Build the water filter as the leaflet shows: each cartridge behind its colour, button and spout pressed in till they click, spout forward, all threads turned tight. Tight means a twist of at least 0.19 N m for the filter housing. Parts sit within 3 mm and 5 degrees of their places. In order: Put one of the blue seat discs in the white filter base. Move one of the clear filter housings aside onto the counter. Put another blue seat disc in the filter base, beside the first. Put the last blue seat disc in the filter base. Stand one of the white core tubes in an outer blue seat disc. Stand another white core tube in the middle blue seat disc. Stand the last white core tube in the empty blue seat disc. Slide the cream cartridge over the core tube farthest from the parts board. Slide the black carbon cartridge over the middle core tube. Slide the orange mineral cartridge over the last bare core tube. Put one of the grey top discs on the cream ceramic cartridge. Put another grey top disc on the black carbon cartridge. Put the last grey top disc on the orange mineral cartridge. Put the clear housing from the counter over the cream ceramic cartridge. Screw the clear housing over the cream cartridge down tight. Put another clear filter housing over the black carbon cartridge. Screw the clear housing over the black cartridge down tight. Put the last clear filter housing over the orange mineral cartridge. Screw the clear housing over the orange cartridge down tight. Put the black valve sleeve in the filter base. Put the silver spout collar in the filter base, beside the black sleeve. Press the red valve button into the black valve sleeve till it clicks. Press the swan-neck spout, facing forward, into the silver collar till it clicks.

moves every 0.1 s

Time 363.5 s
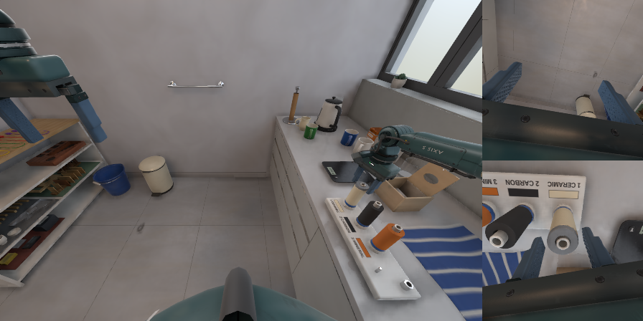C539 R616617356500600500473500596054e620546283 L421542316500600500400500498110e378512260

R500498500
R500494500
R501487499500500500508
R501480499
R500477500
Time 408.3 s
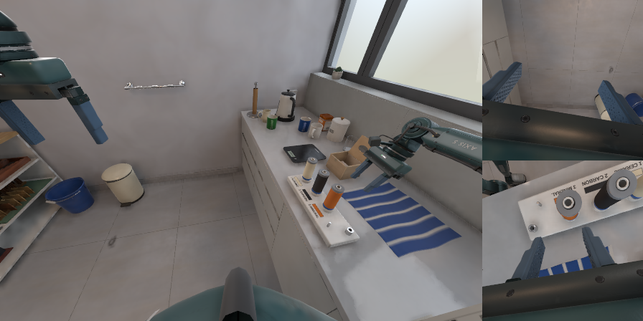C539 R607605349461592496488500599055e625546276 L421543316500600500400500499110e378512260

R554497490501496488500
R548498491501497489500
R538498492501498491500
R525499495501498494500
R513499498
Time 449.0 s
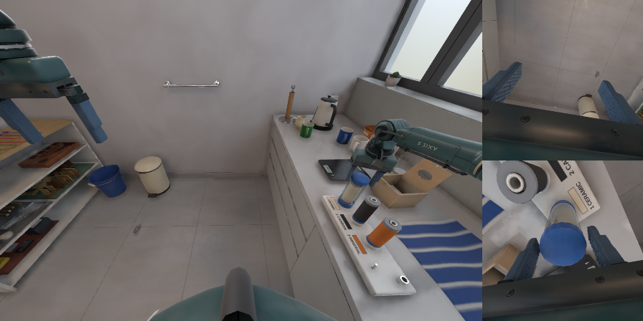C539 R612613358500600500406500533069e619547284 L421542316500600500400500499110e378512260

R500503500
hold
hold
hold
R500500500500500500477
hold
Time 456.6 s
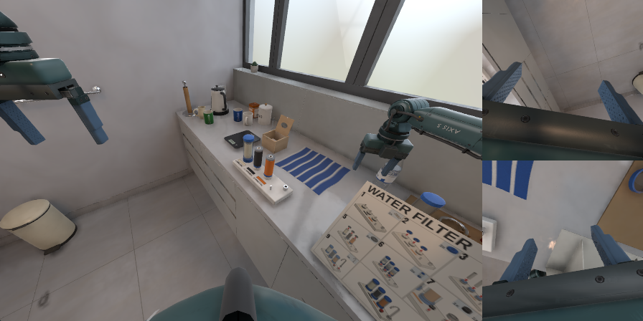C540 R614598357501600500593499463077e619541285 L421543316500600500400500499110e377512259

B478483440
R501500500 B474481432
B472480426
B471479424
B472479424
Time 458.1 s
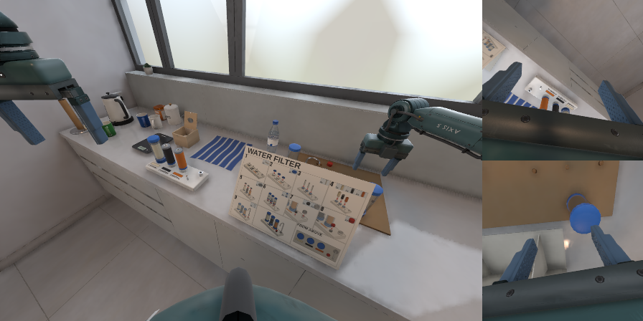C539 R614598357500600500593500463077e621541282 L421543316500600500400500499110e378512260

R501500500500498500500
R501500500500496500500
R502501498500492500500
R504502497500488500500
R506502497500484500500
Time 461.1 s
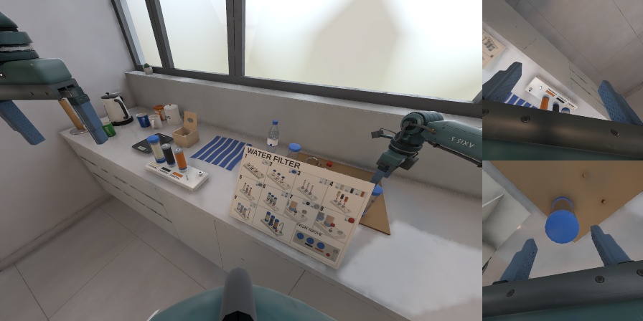C539 R623605352500600500586500551077e624544277 L421543316500600500400500498110e378512260

R499507499
R499513499499500500500
R500518499
R500522500
R500524500
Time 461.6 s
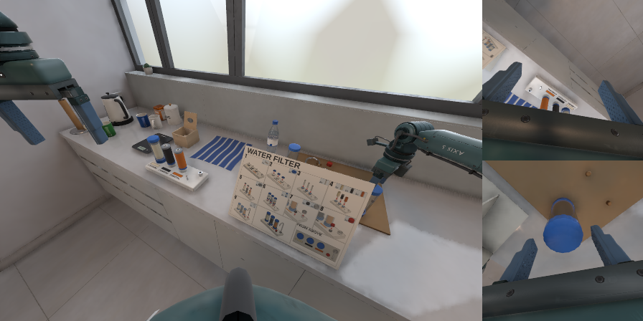C539 R623613352500600499586501551077e624547278 L421543316500600500400500498110e378512260

R500520500
R500515500
R500509500
R500506500
hold
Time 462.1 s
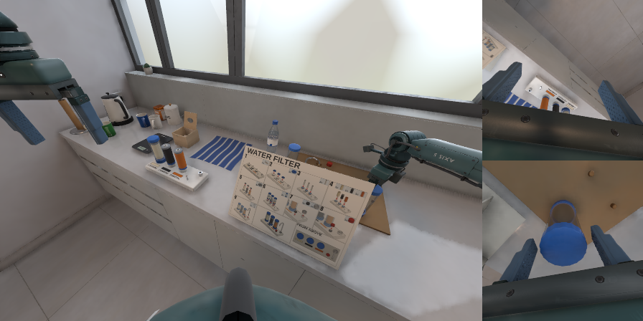C539 R623619352500600500586500551077e623549279 L421543316500600500400500498110e378512260

hold
R500500500500500500468
hold
hold
hold
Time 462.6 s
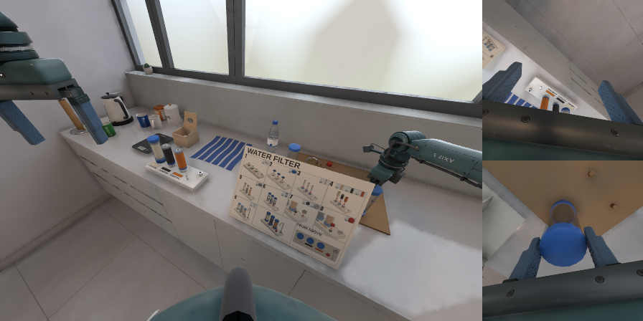C539 R623619352500600500586500551056e623549279 L421543316500600500400500498110e378512260

hold
hold
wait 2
R500494500
R500486500
R500473500
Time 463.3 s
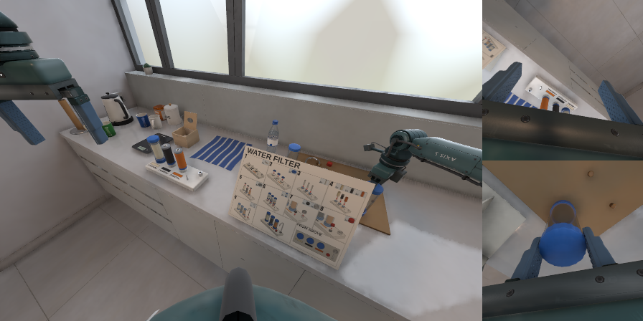C539 R623617352500600499586500551056e623548278 L421543316500600500400500498110e378512260

R499462500e504483496
R499452500
R499446500
R500443500
R500443500
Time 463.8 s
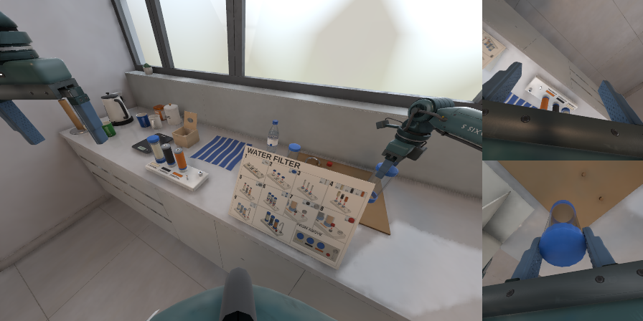C539 R622596352500600500586500551056e624540277 L421543316500600500400500498110e378512260

R500448500
R500457500
R500469500
R500481500
R500491500
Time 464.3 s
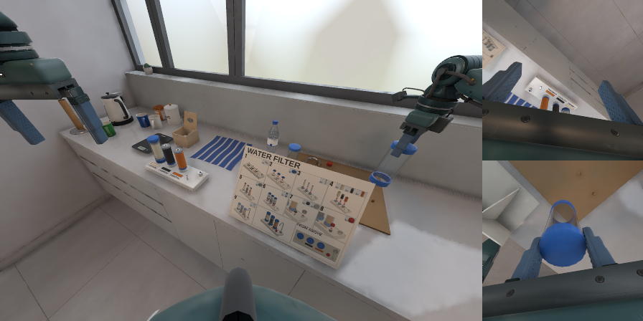C539 R623573352500600500586500551056e622533278 L421543316500600500400500498110e378512260

hold
hold
hold
B501501501
B505504502
B509509503
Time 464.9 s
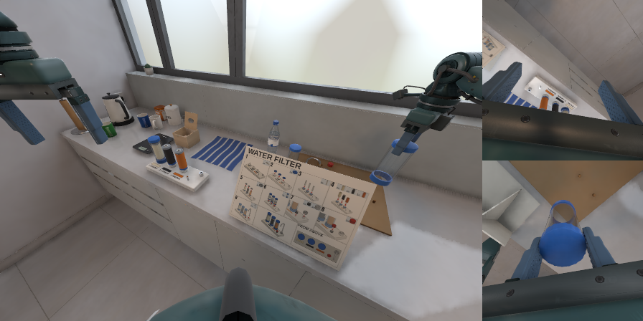C539 R623572352500600500586500551056e622533278 L421543316500600500400500498110e378512260

B514514505
B519518507
B524522508
R499500501 B528526509
B531530511
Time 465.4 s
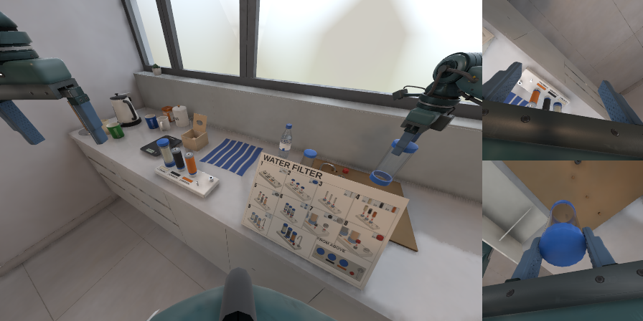C539 R623572352500600500586501551056e622533279 L421543316500600500400500498110e378512260

B534533512
B536536513
B538538514
B540539515
B541539515
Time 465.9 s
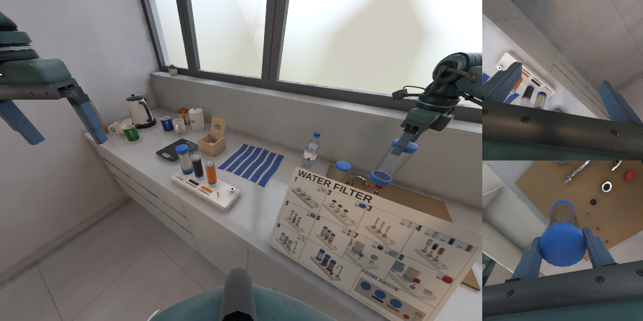C539 R622572352500600499586500551056e624533276 L421543316500600500400500498110e380512259

B542540514
B541540514
B540539514
B538537514
B537535513
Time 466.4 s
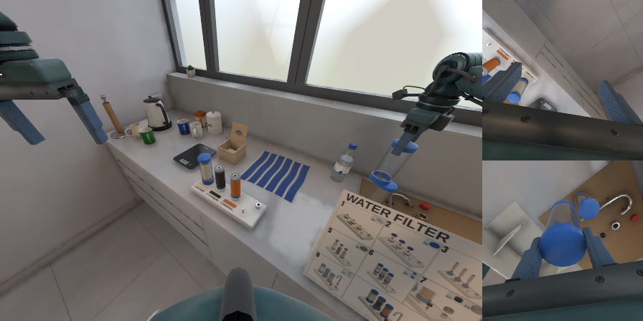C539 R623572352500600499586500551056e624533276 L421543316500600500400500498110e380512259

B534532512
B531529511
B527526510
B523523508
B519518507
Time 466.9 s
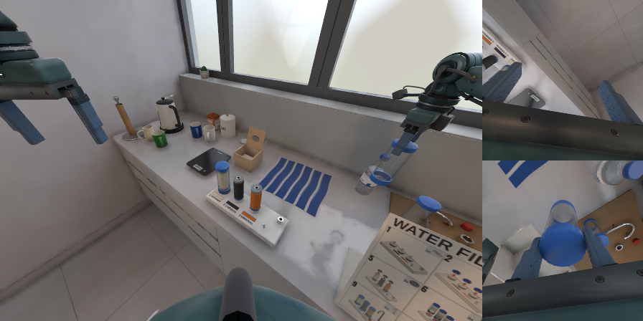C539 R623572352500600499586500551056e623533277 L421543316500600500400500498110e379512259

B514513505
B509509503
hold
hold
hold
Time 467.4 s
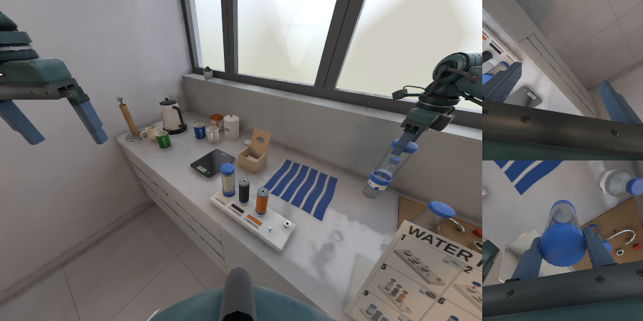C539 R623572352500600499586500551056e622533278 L421543316500600500400500498110e378512260

hold
hold
hold
hold
hold
R495500500500499500500
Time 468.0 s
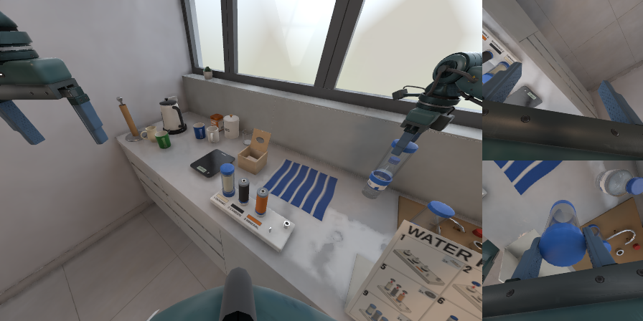C539 R622572352500600500586500551056e622533279 L421543316500600500400500499110e378512260

R488500501500497500500
R476500502500493500500
R466499503500490500500
R456500503500488500500
R449500503500486500500
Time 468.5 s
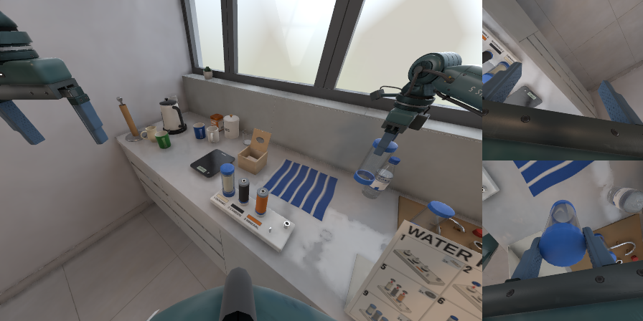C539 R606573353500600500577500564056e621533280 L421543316500600500400500498110e378512260

R446500504500485500500
R445500504499485501500
R445500504499485501500
R445500504500485500500
R446500504500485500500e479493519
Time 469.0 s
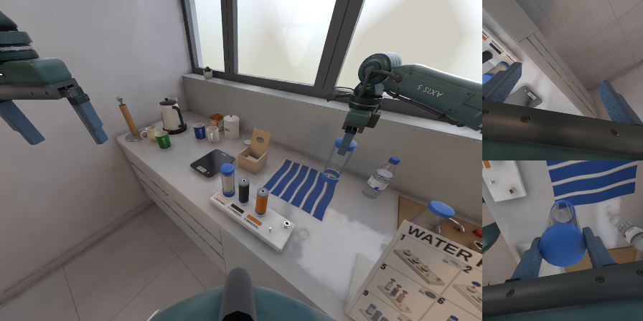C539 R578573355501600499557500582056e613533289 L421543316500600500400500498110e378512260

R446500504500485500500
R446500504500485500500
R446500504500485500500
R446500504500485501500
R446500504500486501500
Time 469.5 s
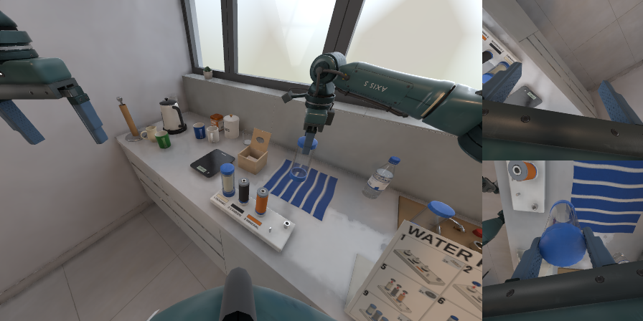C539 R550573357501600499533501595056e599530300 L421543316500600500400500498110e378512260

R446501504500486500500
R445500504500485500500
R446500504500485500500
R446500504501485500500
R447502504501485500500
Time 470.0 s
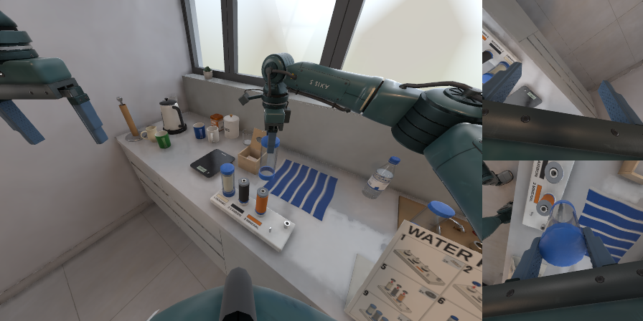C539 R524573359501600499509501600056e578530309 L421543316500600500400500498110e378512260

R450503504500486500500
R458506503500488500500
R467508502500491500500
R480509501501495500500
R490508501501497501500
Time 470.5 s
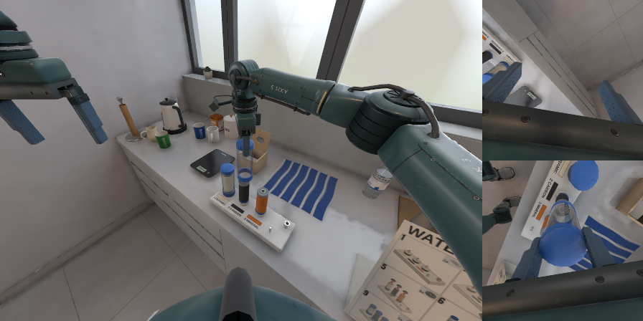C539 R504577360502600500490501599056e560531312 L421543316500600500400500498110e378512260

hold
hold
R500499500
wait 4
R501500499
hold
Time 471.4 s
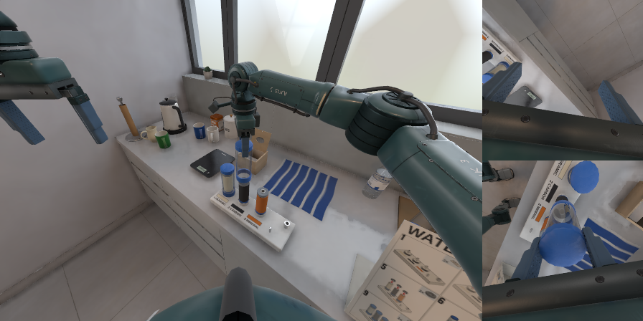C539 R504578360501600500489500599056e560532312 L421543316500600500400500498110e378512260

hold
hold
R500501500
R500503499
R500506499
R500510499499500500500
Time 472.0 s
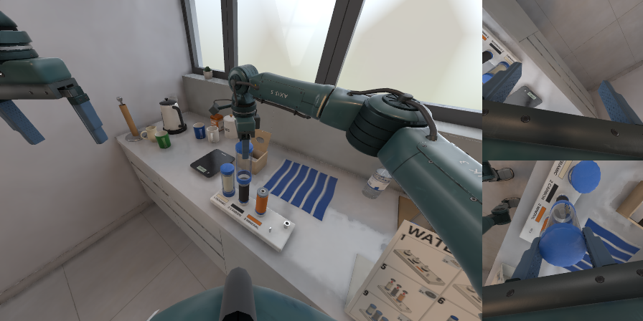C539 R504580360501600500489501599056e560533312 L421543316500600500400500498110e378512260

R500516499
R500521499
R501527500
R501531500
R500534500
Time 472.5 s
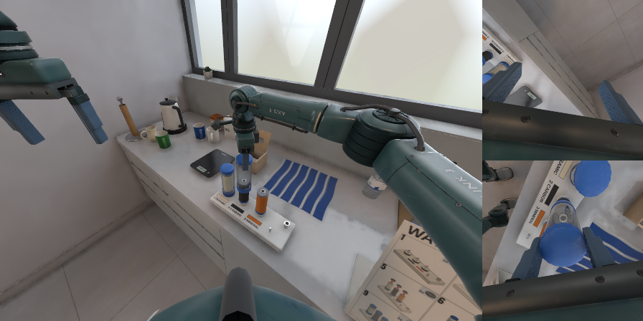C539 R504593360501600499489501599056e561539313 L421543316500600500400500498110e378512260

R500533500
R500531499
R500527499
R500519500
R500511500
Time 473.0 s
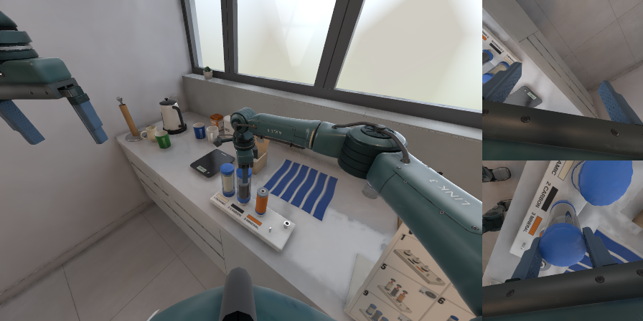C539 R504607360501600499489501599056e561546313 L421543316500600500400500498110e378512260

R500505500
hold
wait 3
R500500500
R500501501
R500503501501500500500
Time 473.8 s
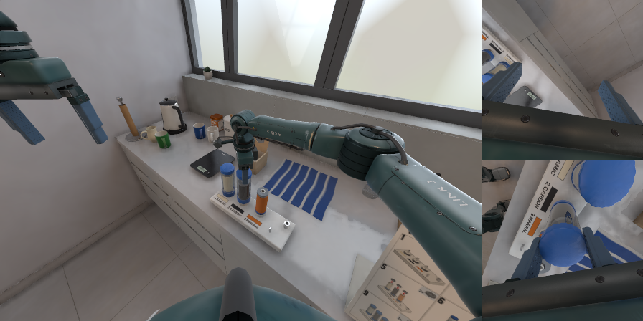C539 R504608360501600499489501599056e561547313 L421543316500600500400500498110e378512260

R500504500
R500504500
R500504500
R500505500
R500505500
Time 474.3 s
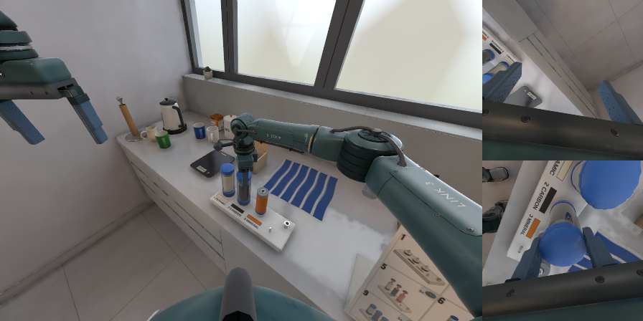C539 R504611360501600500489500599056e561548313 L421543316500600500400500498110e378512260

R500504500
R500503500
R500502500
hold
hold
R500502500500516500500
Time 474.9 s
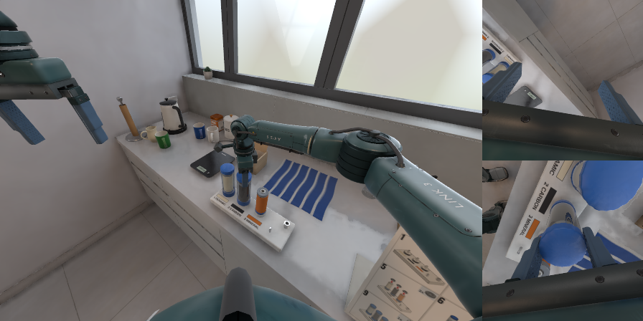C539 R504612360501600500489500599056e561549313 L421543316500600500400500498110e378512260

R500502500500533500500
R500501500501547500500
R500501500501554500500
R500501500501558499500
R500501500501558499500
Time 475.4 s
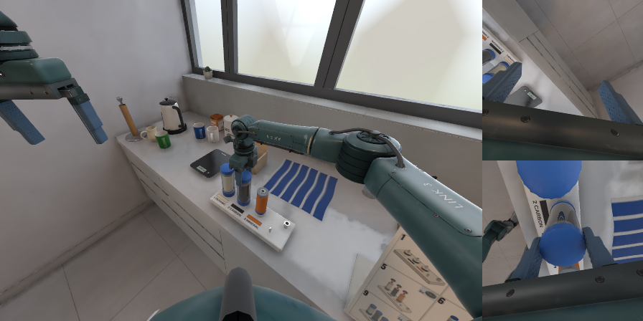C539 R504612360500600499564501577056e561549313 L421543316500600500400500498110e378512260

R500501500502558499500e501496500
R500501500502558498500
R500501500501558498500
R500501499501558498500
R500501499501558498500
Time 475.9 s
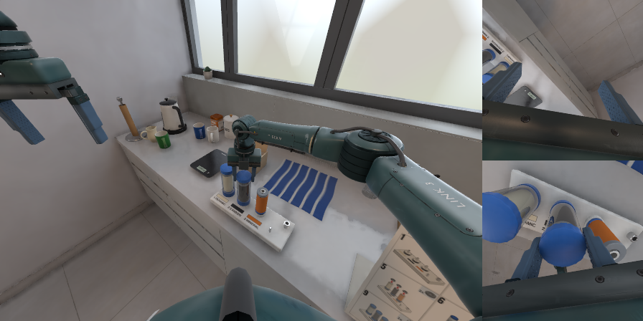C539 R504612360499600499600501494056e562548313 L421543316500600500400500498110e378512260

R500501499500558498500
R499500499500559498500
R499500499500558498500
R499500499500558498500
R499500499499557499500
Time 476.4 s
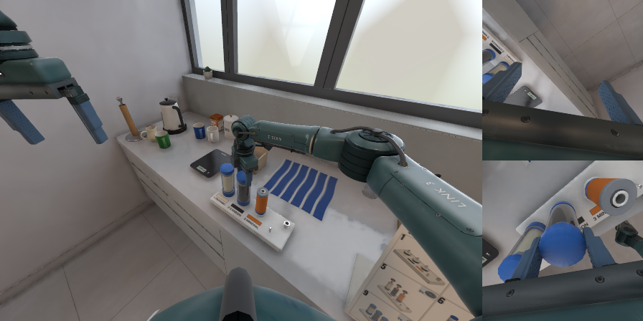C539 R504612360501600501535500406056e562548313 L421543316500600500400500498110e378512260

R499500500499551500500
R499500500500542500500
R499500500500525500500
hold
hold
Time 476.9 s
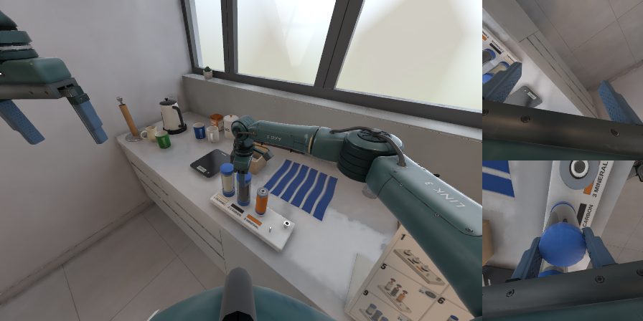C539 R504612360501600500476500403056e561548313 L421543316500600500400500498110e378512260

R499500500500500500500
hold
hold
R499500500500500500513
hold
hold
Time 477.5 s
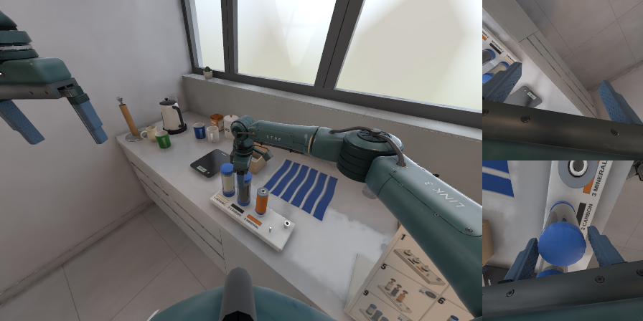C539 R504612360501600500476500403069e561548313 L421543316500600500400500498110e378512260

hold
R500500500500497500500
R500500500499485500500
R500500500499471500500
R500500500499457500500
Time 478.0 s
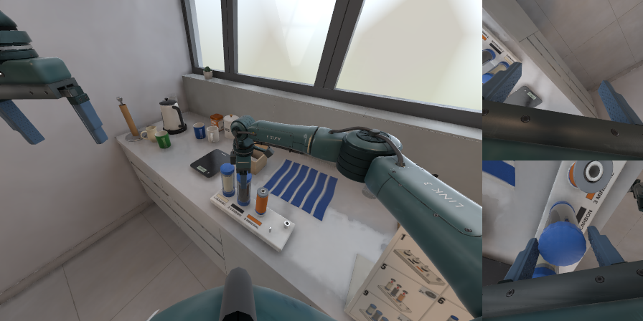C539 R504612360501600499496499400069e561548313 L421543316500600500400500498110e378512260

R500500500500448500500
R500500500500443501500
R500500500499441501500
R500500500499442500500
R500500500499442500500
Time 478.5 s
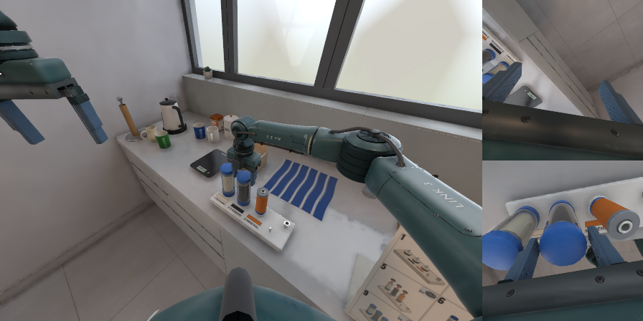C539 R504612360501600499587499451069e561549313 L421543316500600500400500498110e378512260

R500500500499441500500
R500500500499442500500
R500500500500442500500
R500500500500442501500
R500500500499442501500
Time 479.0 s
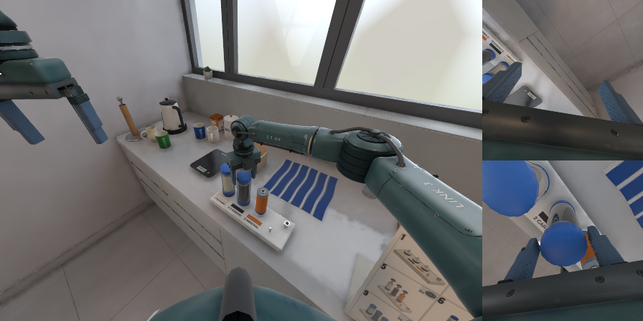C539 R504612360501600500591499541069e561549313 L421543316500600500400500498110e378512260

R500500500499442500500
R500500500499442500500
R500500500499442500500
R500500500499442500500
R500501500499442500500
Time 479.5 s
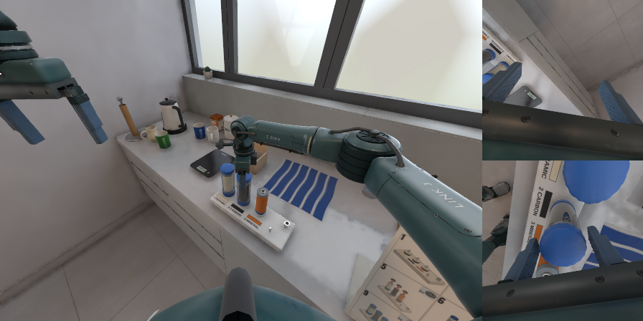C539 R504612360501600500510500599069e561549313 L421543316500600500400500498110e378512260

R500500500499441500500
R500500500499441501500
R500500500499442501500
R501500500499442500500
R500500500499442500500
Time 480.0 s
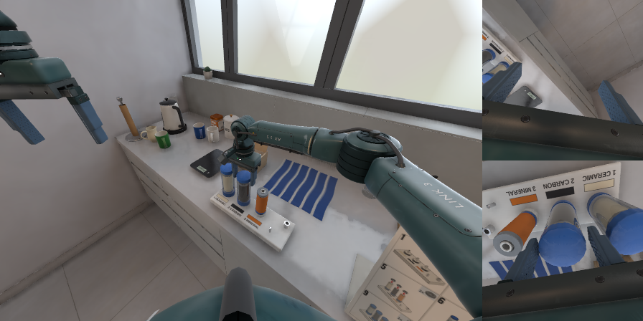C539 R504612360501600500413501550069e561549313 L421543316500600500400500498110e378512260

R500500500499442500500
R500500500499442500500
R500500500499443500500
R500500500499450501500
R500500500499461501500
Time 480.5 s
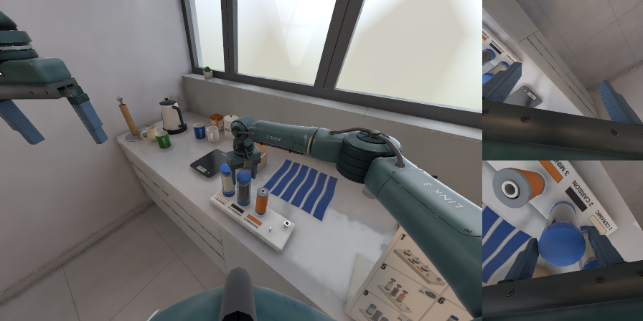C539 R504612360501600499407501464069e561549313 L421543316500600500400500498110e378512260

R500501500500477500500
R500502500
hold
hold
R500500500500500500477
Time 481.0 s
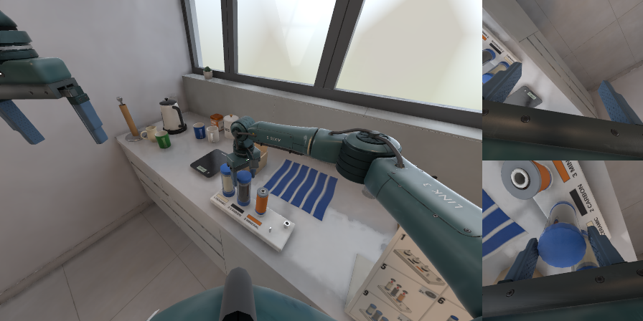C539 R504612360501600500416501446069e561549313 L421543316500600500400500498110e378512260

hold
hold
hold
R500500500
hold
R500500500500503500500
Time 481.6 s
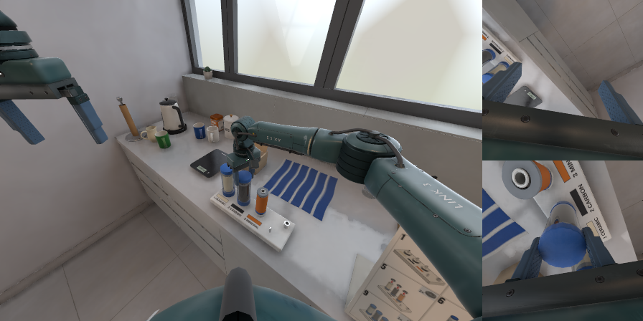C539 R504613360501600500416501446055e561549313 L421543316500600500400500498110e378512260

R500500500500515500500
R500500500500529500500
R500500500501543500500
R500500500501552500500
R500499500501557499500
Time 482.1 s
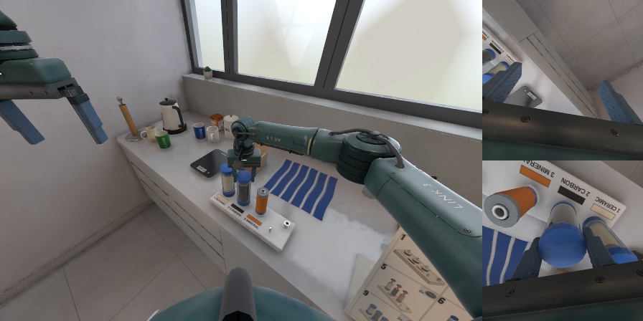C539 R504613360501600499401501510055e561550313 L421543316500600500400500498110e378512260

R500499500501558499500
R500499500502559499500
R500499500502558499500
R500499500501558499500
R500499500501559499500
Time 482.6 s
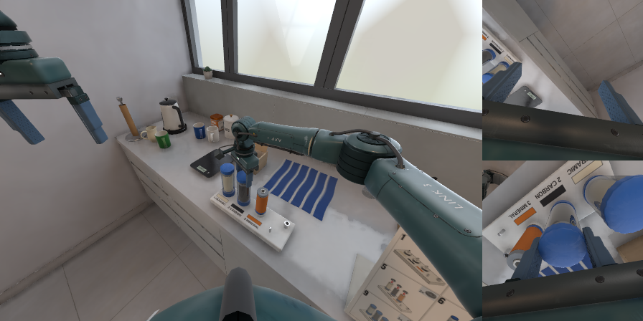C539 R504613360500600499459501591055e561550313 L421543316500600500400500498110e378512260

R500499500501559499500e499496500
R500499500501558499500
R500499500501558499500
R500499500501558499500
R500499500501559499500
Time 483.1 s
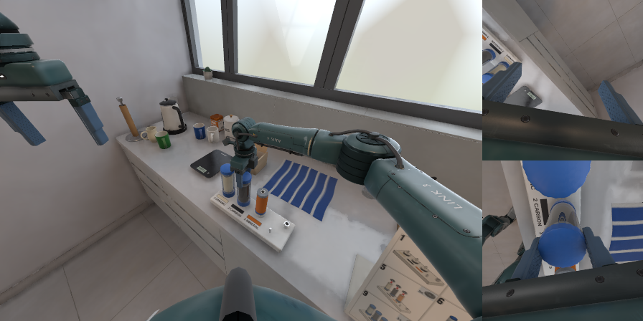C539 R504613360500600499549501587055e561550313 L421543316500600500400500498110e378513260

R500498500501559498500
R500498500501559498500
R500498500502558498500
R500498500502558498500
R500498500501558497500
